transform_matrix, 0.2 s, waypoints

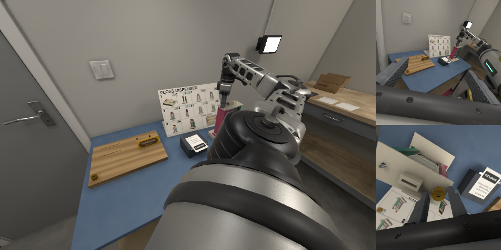R 150 -710 245, 0 0 -100, -5 100 0, 35. L 375 247 496, 7 -98 -16, -99 -8 7, 110. Base. Head -66 37. Camera 76 -80 557, 33 -73 -60, -91 -41 0
right matrix: -0.999 -0.046 -0.003 0.150 -0.046 0.999 -0.002 -0.710 0.003 -0.002 -1.000 0.245; gripper: 0.035
left matrix: 0.085 -0.994 0.069 0.375 -0.157 -0.082 -0.984 0.247 0.984 0.073 -0.163 0.496; gripper: 0.110
base: 0.000 0.000 0.000
head: -1.150 0.643

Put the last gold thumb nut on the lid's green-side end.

right matrix: -0.978 -0.208 -0.003 0.151 -0.208 0.978 -0.002 -0.708 0.003 -0.002 -1.000 0.258
left matrix: 0.086 -0.994 0.069 0.375 -0.157 -0.082 -0.984 0.247 0.984 0.073 -0.163 0.496
head: -1.147 0.642
